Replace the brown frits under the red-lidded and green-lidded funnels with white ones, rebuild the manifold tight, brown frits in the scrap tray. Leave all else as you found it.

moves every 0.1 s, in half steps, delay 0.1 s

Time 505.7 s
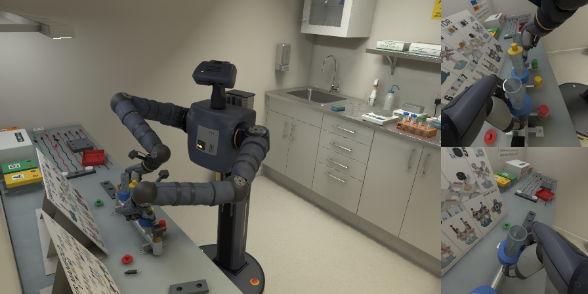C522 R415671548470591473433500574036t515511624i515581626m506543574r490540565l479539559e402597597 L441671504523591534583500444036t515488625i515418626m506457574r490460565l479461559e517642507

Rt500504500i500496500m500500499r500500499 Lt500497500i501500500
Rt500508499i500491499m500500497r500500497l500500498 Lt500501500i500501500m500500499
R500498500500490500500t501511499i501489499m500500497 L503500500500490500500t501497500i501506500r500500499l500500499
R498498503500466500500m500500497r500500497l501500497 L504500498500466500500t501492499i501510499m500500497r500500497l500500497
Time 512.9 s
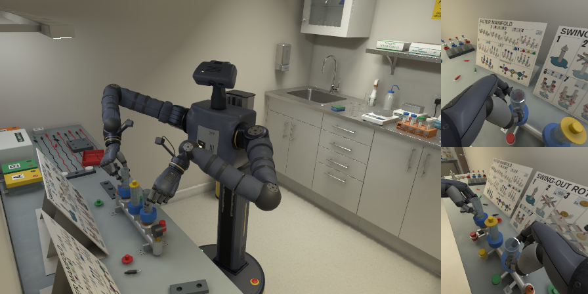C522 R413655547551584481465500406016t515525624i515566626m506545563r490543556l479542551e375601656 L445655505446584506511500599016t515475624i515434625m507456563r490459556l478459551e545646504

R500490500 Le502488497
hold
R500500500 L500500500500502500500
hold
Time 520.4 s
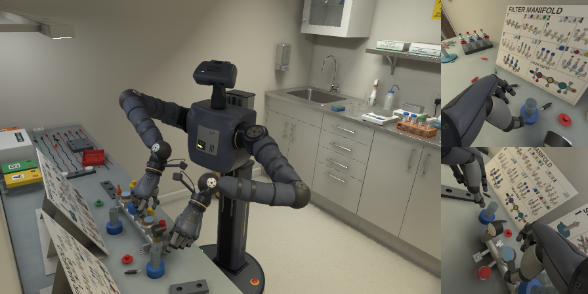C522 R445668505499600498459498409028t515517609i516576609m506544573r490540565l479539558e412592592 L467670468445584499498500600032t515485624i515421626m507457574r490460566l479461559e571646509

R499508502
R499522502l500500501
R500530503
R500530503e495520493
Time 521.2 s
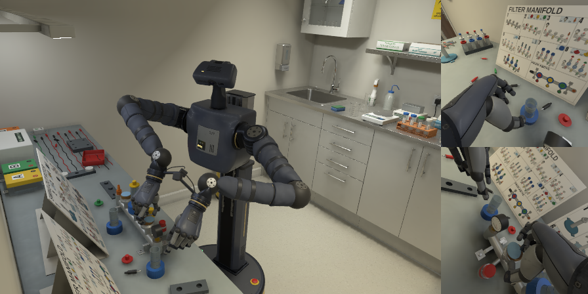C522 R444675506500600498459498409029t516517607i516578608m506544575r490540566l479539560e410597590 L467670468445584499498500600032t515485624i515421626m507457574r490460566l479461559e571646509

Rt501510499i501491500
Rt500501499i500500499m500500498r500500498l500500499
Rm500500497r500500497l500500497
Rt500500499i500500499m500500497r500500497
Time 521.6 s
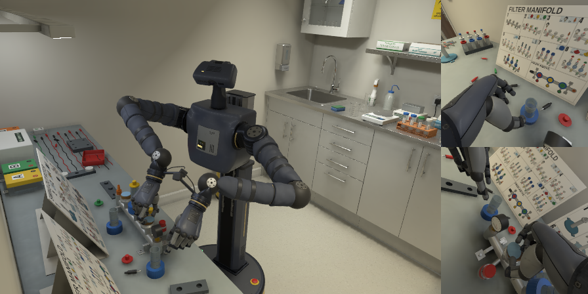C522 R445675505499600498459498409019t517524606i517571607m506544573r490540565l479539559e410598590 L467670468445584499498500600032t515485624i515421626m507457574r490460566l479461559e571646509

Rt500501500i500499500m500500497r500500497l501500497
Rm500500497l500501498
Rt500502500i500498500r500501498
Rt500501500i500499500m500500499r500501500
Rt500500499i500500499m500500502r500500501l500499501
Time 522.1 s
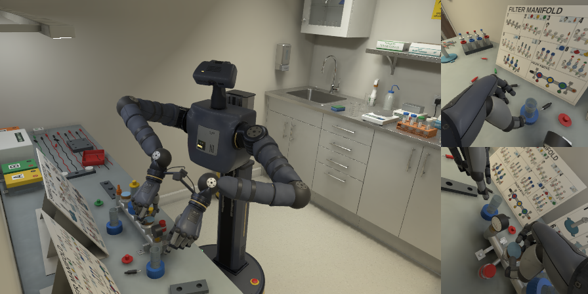C522 R445675505499600498459498409019t516524606i517571607m506544569r490541561l478540555e410598590 L467670468445584499498500600032t515485624i515421626m507457574r490460566l479461559e571646509

Rt500498500i500502500m500500502
Rt500496500i500503500
Rt499495500i499505500m500500501r500500501l501500501
R500498500t499496500m500500502r500500502l501500502
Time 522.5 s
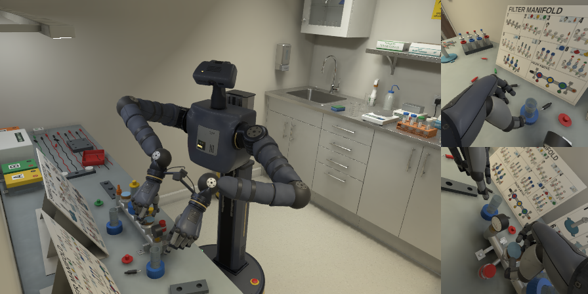C522 R445675505499600498459498409023t516521606i517573607m506544571r490540563l478539556e410598590 L467670468445584499498500600032t515486624i515421626m507457574r490460566l479461559e571646509

Rt501507501i500496501m500500503r500500503l501500503
Ri501492501
Rt500501500i500498500m500500501r499500500l500500501
Rt499495500i500499500m500500501r500500501
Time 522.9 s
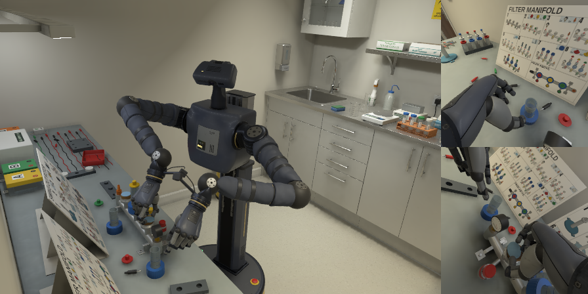C522 R445675505499600498459498409018t517524607i517571608m506544574r490540566l479539559e410598590 L467670468445584499498500600032t515486624i515421626m507457574r490460566l479461559e571646509

Rt500497499i501497499m500500499r500500499l500500499
Rt500500499m500500497r500500498l500500498
Rt501503500i500497500m500500501r500500501l500500501
Rt501504500i500497500m500500502
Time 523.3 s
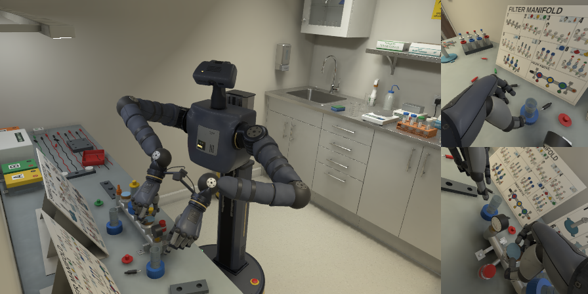C522 R445675505499600498459498409020t516521606i517568607m506544572r490540564l479539558e410598590 L467670468445584499498500600032t515485624i515421626m507457574r490460566l479461559e571646509

Rt500501500i500498500m500500501r500500501l500500501
Rt500501499m500500497r500500497l500500498
Ri500498499l501500497
R500498500m500500497r500500497
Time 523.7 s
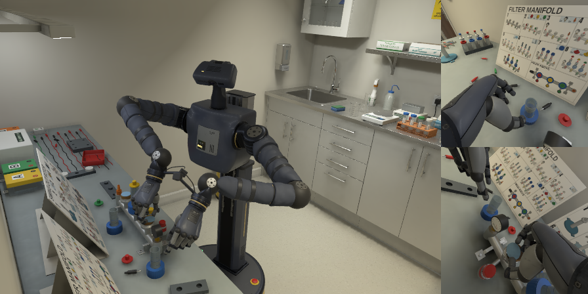C522 R445675505499600498459498409019t517522607i517569608m506544572r490540564l478539558e410598590 L467670468445584499498500600032t515485624i515421626m507457574r490460566l479461559e571646509

R499494502m500500497r500501498l501501498
R499482502
R498468503
R490452510500502500500
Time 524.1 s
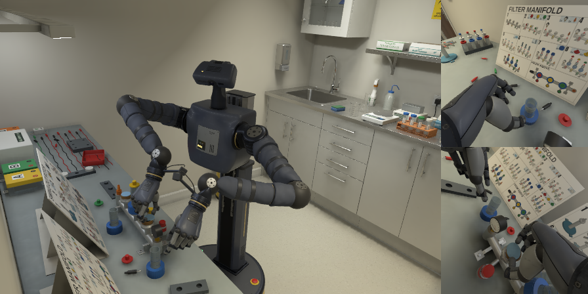C522 R444672506499600498459498409019t517522606i517569608m506544569r490541562l479540556e410597591 L467670468445584499498500600032t515485624i515421626m507457574r490460566l479461559e571646509

R477438520500504500500
R465424531500504500500
R456412539500504500500
R447412547500506500500
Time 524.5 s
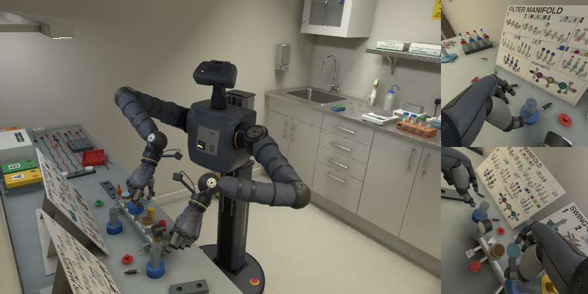C522 R439658510499600498457498410019t517522606i517569608m506544569r490541562l479540556e406590597 L467670468445584499498500600032t515485624i515421626m507457574r490460566l479461559e571646509

R441422555500508500500
R433438562503508500500
R424454567503508500500e458478582
R418470571500510500500e457486586
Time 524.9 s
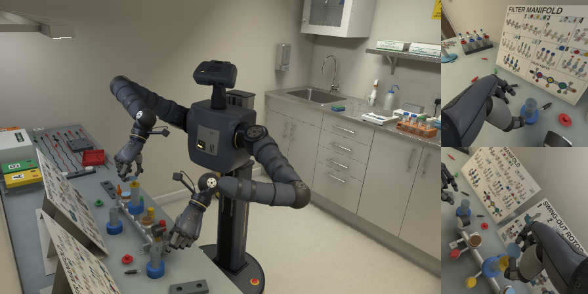C522 R425643523499600498452498413019t517522606i517569608m506544569r490541562l479540556e398583612 L467670468445584499498500600032t515485624i515421626m507457574r490460566l479461559e571646509

R416484574500510500500e456498588
R415494575502510501500e458508589
R415498575502510501500e462514587
R416500574500510500500t499501500i501497499r500500499l500500499e465520589
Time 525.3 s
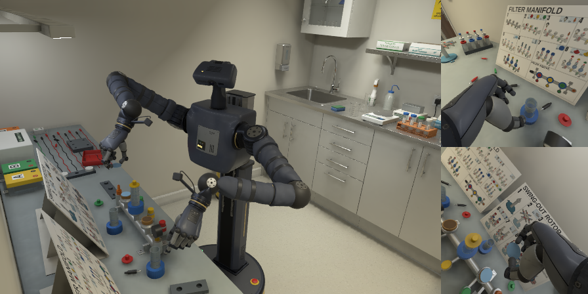C522 R407640539499600498445498416019t517522606i517569608m506544569r490541562l479540556e388582632 L467670468445584499498500600032t515485624i515421626m507457574r490460566l479461559e571646509

R418500575500510500500e470524589
R416502577503510500500e476528588
R415500575503510500500e480530586
R415500575500510500500e485534583
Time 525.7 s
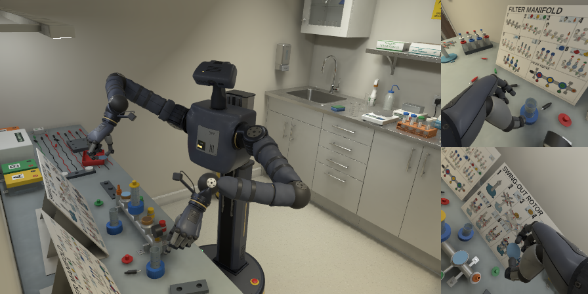C522 R389640555499600499439498421019t516522607i518569608m506544569r490541561l479540555e382587651 L467670468445584499498500600032t515485624i515421626m507457574r490460566l479461559e571646509

R416500574500510500500
R418500575502510501500
R415498575502512501500
R415500575500512500500
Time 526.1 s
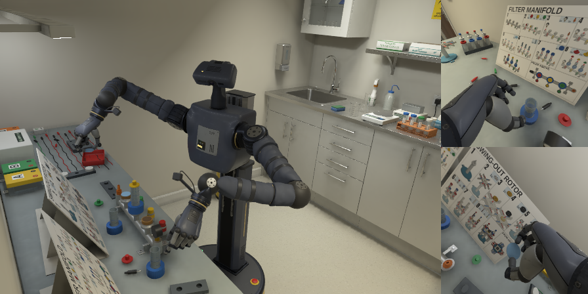C522 R370640571499600499433498426019t516522607i518569608m506544569r490541561l479540555e379595669 L467670468445584499498500600032t515486624i515421626m507457574r490460566l479461559e571646509

R418502575500510500500e506540563
R418500575502510501500e508538557
R416500574502510501500e509538550
R416510574500510500500e510540546
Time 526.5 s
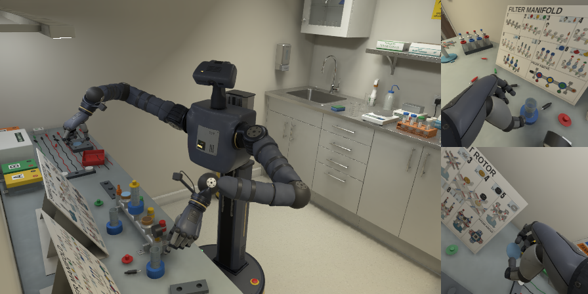C522 R352640588499600499428498431019t516522607i518569608m506544569r490541561l479540555e380605683 L467670468445584499498500600032t515485624i515421626m507457574r490460566l479461559e571646509

R417522572500510500500
R423542569502510501500
R430560562502508501500
R441574552500508500500
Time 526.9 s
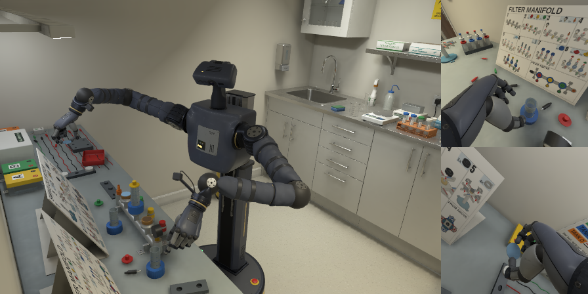C522 R335646603499600499423499436019t516522607i518569608m506544569r490541561l479540555e382614692 L467670468445584499498500600032t515485624i515421626m507457574r490460566l479461559e571646509

R448586546500506500500
R456594539500506503500
R461598536
R467596532500504500500
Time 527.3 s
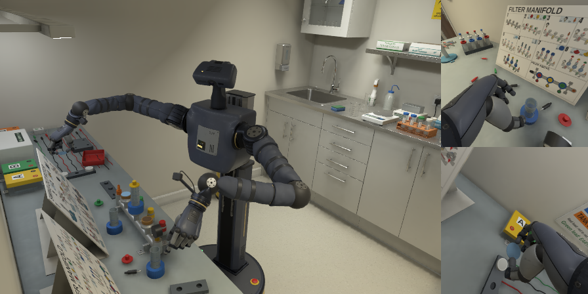C522 R324665613499600499420498440019t516522607i518569608m506544569r490541561l479540555e384622697 L467670468445584499498500600032t515485624i515421626m507457574r490460566l479461559e571646509

R470588528500504500500
R482570516
R492550507
R499526502
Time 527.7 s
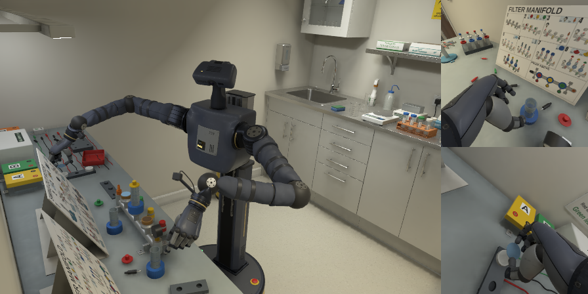C522 R319683618499600499419499441019t516522607i518569608m506544569r490541561l479540555e384625698 L467670468445584499498500600032t515485624i515421626m507457574r490460566l479461559e571646509

hold
R500500500
hold
hold
R502510504
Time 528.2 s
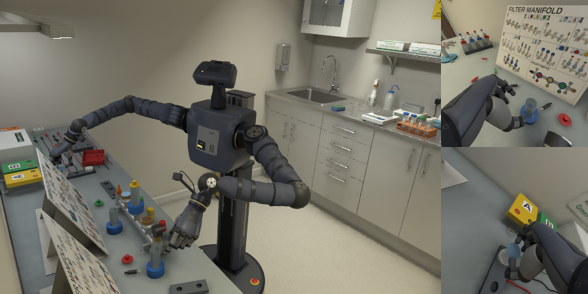C522 R319685618499600499419498441019t516522607i518569608m506544569r490541561l479540555e384625698 L467670468445584499498500600032t515485624i515421626m507457574r490460566l479461559e571646509

R504522511
R504530511
R501530506
R500522500
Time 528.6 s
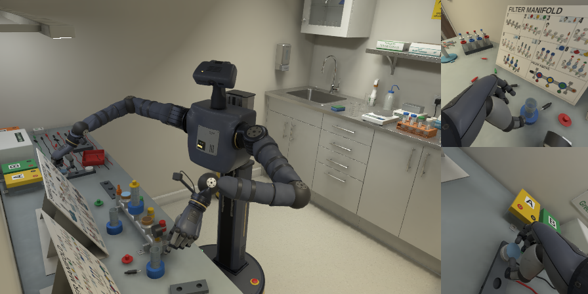C522 R319690620499600499419498441019t516522607i518569608m506544569r490541561l479540555e385626699 L467670468445584499498500600032t515485624i515421626m507457574r490460566l479461559e571646509

R500514500i500498499
R500506500i500499500
Rt500499500i500501500
Rt500498500i500502500
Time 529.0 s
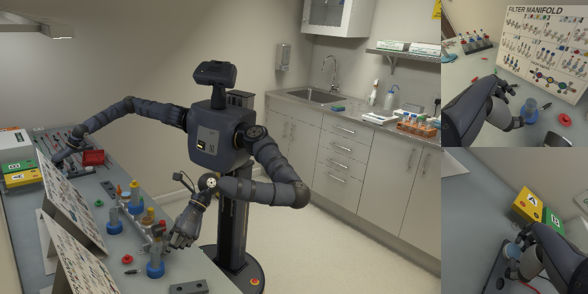C522 R319693619499600499419498441019t516522607i517569608m506544569r490541561l479540555e384626698 L467670468445584499498500600032t515485624i515421626m507457574r490460566l479461559e571646509

Rt500496500i500504500
Rt499495500i500505500
Rt499493502i499507500m500500502r500500502l500500502
Rt500497500m500500504r500499503
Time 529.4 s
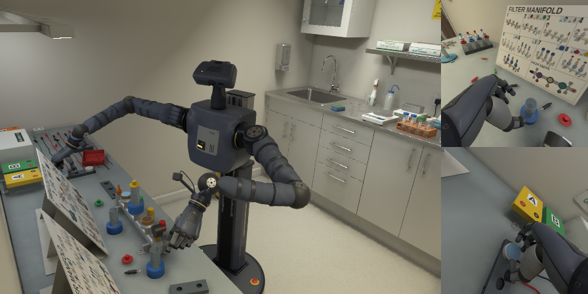C522 R319693619499600499419498442027t516517607i517574608m506544569r490541561l479540555e384626698 L467670468445584499498500600032t515485624i515421626m507457574r490460566l479461559e571646509

Rm500500504r500499503
R500498500t500501499m500500503l500500502
R504484498r500500502
R512466492m500500501
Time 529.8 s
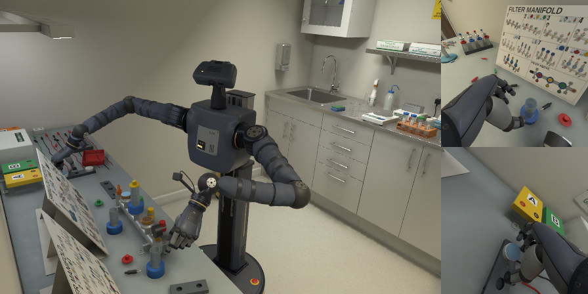C522 R319692619499600499419499442030t516516607i516578608m506543573r491540564l479540558e384626698 L467670468445584499498500600032t515485624i515421626m507457574r490460566l479461559e571646509

R537462473l500499501
R565470450500498500500
R586474433500494500500
R596474428500494500500
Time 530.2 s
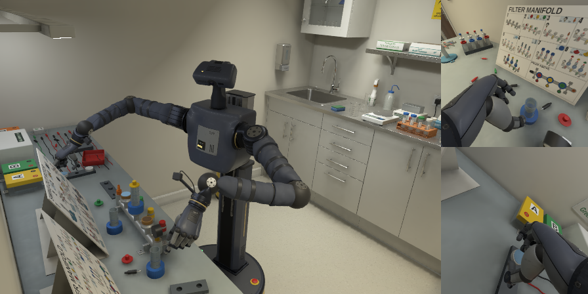C522 R329685612498600499420498441030t516516607i516578608m506543574r491540566l478539559e385626699 L467670468445584499498500600032t515485624i515421626m507457574r490460566l479461559e571646509

R600474426500496500500
R600476426501494498500
R598476425501494498500
R598476425498494499500
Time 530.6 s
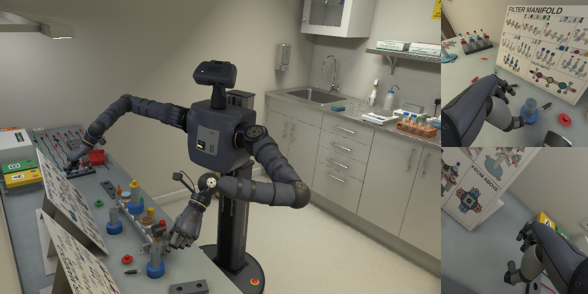C522 R350680596498600499422498437030t516516607i516578608m506543574r491540566l478539559e381622693 L467670468445584499498500600032t515485624i515421626m507457574r490460566l479461559e571646509

R598476425498494499500
R600474426
R600474426501496498500e478458409
R598474425500494500500e486454399
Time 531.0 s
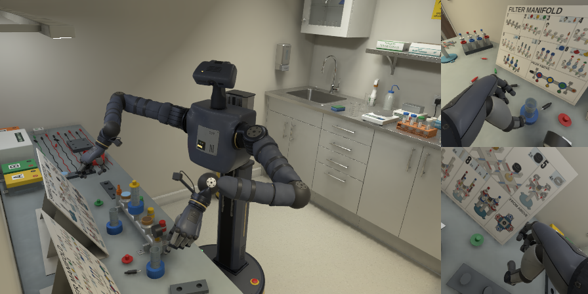C522 R372674580499600499424498435030t516516607i516578608m506543574r491540566l478539559e376616678 L467670468445584499498500600031t515485624i515421626m507457574r490460566l479461559e571646509

R598474425500494500500e493454393
R598474425500494500500e501458386
R600474426500494500500e511462383
R597476426498494499500e521462387
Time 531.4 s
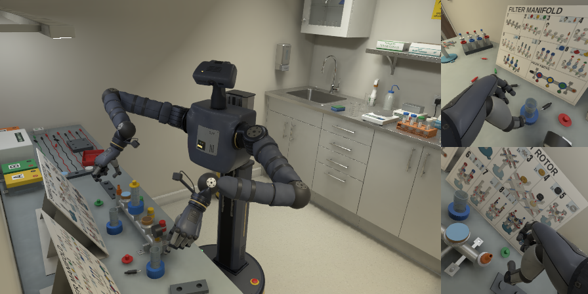C522 R393669563498600499427498431030t516516607i516578608m506543574r491540566l478539559e374606655 L467670468445584499498500600031t515486624i515421626m507457574r490460566l479461559e571646509

R592478430500494497500e529468393
R583480438
R558500459500498500500
R528522481
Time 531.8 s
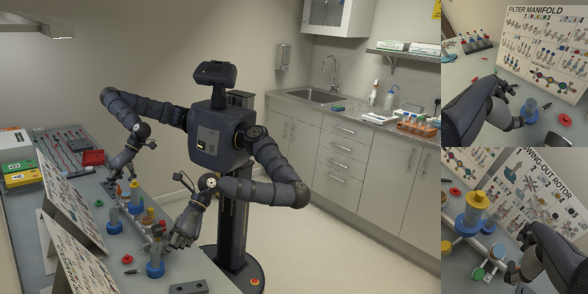C522 R412664549499600499429499429030t516516607i516578608m506543574r491540566l478539559e379599631 L467670468445584499498500600032t515485624i515421626m507457574r490460566l479461559e571646509

R507522495
R500510500498498499500
R500500500
hold
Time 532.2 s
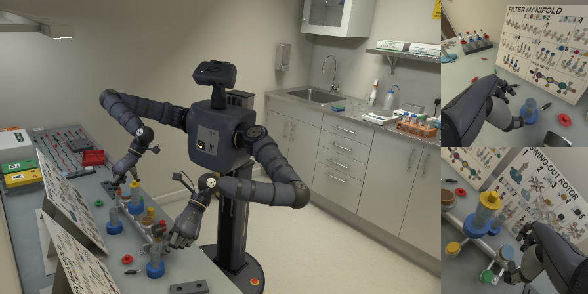C522 R414668548499600499430498429030t516516607i516578608m506543574r491540566l478539559e381600626 L466670468445584499498500600031t515485624i515421626m507457574r490460566l479461559e571646509

hold
hold
R497514500
R496528499
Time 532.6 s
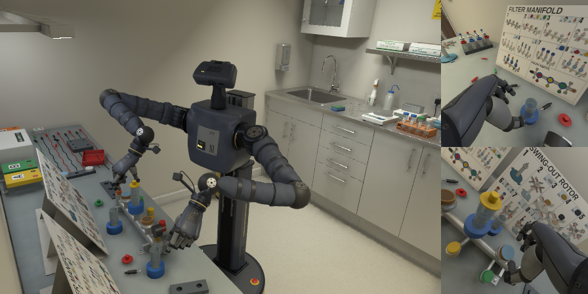C522 R414668547499600498430498428030t516516607i516578608m506543574r491540566l478539559e381601626 L467670468445584499498500600031t515485624i515421626m507457574r490460566l479461559e571646509

R497532498
R498528499
R500518500
R500510500t501503500i500497500
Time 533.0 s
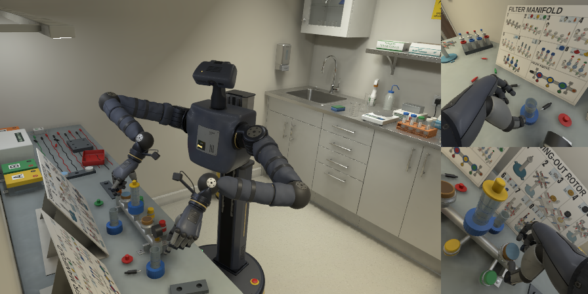C522 R413674547499600499430498429030t516516607i516578608m506543574r491540566l478539559e380604625 L467670468445584499498500600031t515485624i515421626m507457574r490460566l479461559e571646509

Rt502512500i501489500
Ri501488500
Rt501505499i500499499
Rt500500498i500499498m500500498r499500499l501500499
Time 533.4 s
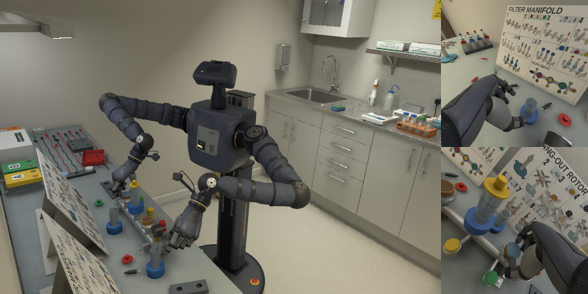C522 R413675547499600498430498428019t517523608i517570609m506543574r491540566l478539559e380605625 L467670468445584499498500600031t515485624i515421626m507457574r490460566l479461559e571646509

Rt499499498m500500497r500500497l501501498
Rt499500499i500498499m500500497r500500497l501500497
Rt500501500i500498500m500500497l500500498
Rr500501498l500500498
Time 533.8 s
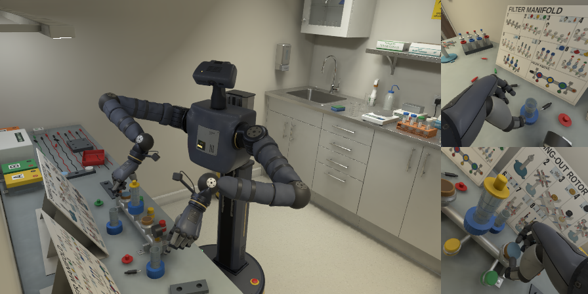C522 R413675547499600499430498428019t516523606i517570607m506544571r490540563l479539557e380605625 L467670468445584499498500600031t515485624i515421626m507457574r490460566l479461559e571646509

hold
Rt500500499i500499500m500500501r500500501l501500500
Rt500499500i500501500l500500501
Rt499497500i500502499l500500501
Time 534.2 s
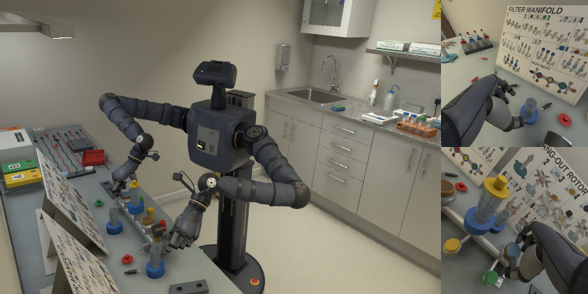C522 R413675547499600499430498429019t517523606i517570607m506544570r490540562l479539556e380605625 L467670468445584499498500600031t515485624i515421626m507457574r490460566l479461559e571646509

Rt499495500i499505499m500500501l500500501
Ri499505500m500500502r500500502l500500502
Rt501504500i500496501m500500504r500500503l500500503
Rt502510500i501493501
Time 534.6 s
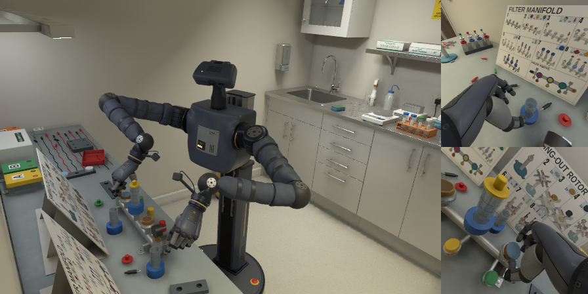C522 R413675547499600499430498429025t516519606i516575607m506543572r490540564l479539558e380605625 L467670468445584499498500600031t515485624i515421626m507457574r490460566l479461559e571646509

Rt500502500i500499500m500500501
Rt500500499i500500499m500500498r500500498l500500499
Rt500500499i500498499m500500497r500500497l500500497
Rt500501500m500500497
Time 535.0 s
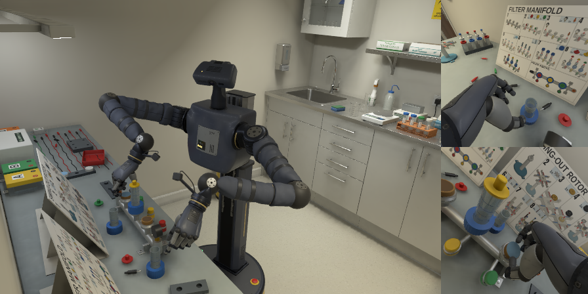C522 R413675547499600499430498429019t517523606i517571607m506543573r491540565l478539559e380605625 L467670468445584499498500600031t515486624i515421626m507457574r490460566l479461559e571646509

Rt500499501i500500501m500500502r500500502l500500502
Rt500501500i500499500m500500502r499500502l501500502
Rt500502500i500498500m500500499r499501499l501500500
Rm500500497r500500497l500500497
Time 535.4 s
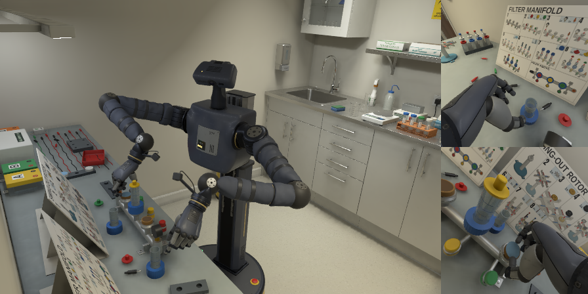C522 R413675547499600499430498429018t517523606i517570607m506543573r490540565l479539559e380605625 L467670468445584499498500600031t515485624i515421626m507457574r490460566l479461559e571646509

R499496502m500500497r500500497
R499492502i500497499m500500498r500501498
R499480502t500503499m500500498l500501499
R497470508r500501499
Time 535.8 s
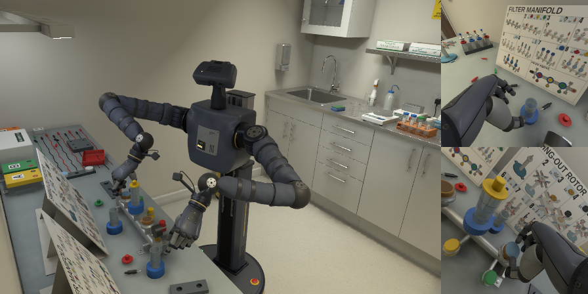C522 R413674547499600499430498429018t516524606i517570608m506544569r490541562l478539556e380604625 L467670468445584499498500600031t515485624i515421626m507457574r490460566l479461559e571646509

R479476529500502500500
R461486553500504500500
R443494575500504500500
R434500586500504500500
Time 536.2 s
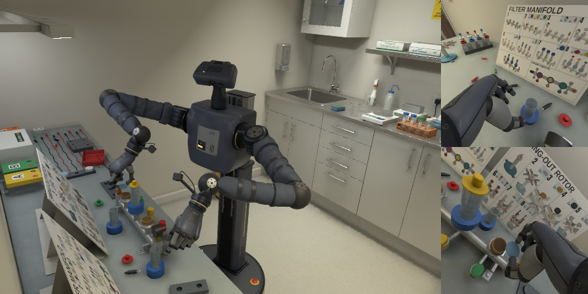C522 R407669555499600498429498430018t516524606i517570608m506543568r490541561l478540555e378603633 L467670468445584499498500600031t515485624i515421626m507457574r490460566l479461559e571646509

R432500592500506500500e484516623
R434500590
R435500589502504501500
R434500590503506500500
